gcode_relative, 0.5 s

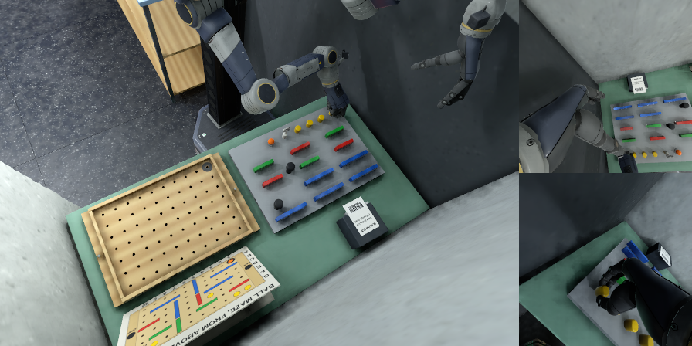R 435 143 52, 0 0 -100, 99 10 0, 17, tips 15 30 124, 24 61 125, 6 61 125, -10 40 63, -21 39 56. L 648 97 464, -30 -29 -91, -93 -13 34, 96, tips 15 12 123, 21 -106 124, 4 -106 125, -13 -107 122, -28 -104 102. Base. Camera 736 -574 1035, -25 29 -92, 62 78 8

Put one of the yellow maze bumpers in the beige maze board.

T1 G91 G1 X14.3 Y-53.5 Z47.7 A0.1 B-0.1 C-6.9 S1.7
T1 M100 (thumb) 0.4 2.1 -1.1
T1 M100 (index) -0.6 -0.9 0.3
T1 M100 (middle) 0.0 -1.2 -0.6
T1 M100 (ring) 0.2 0.8 -4.0
T1 M100 (little) -0.7 0.5 -2.5
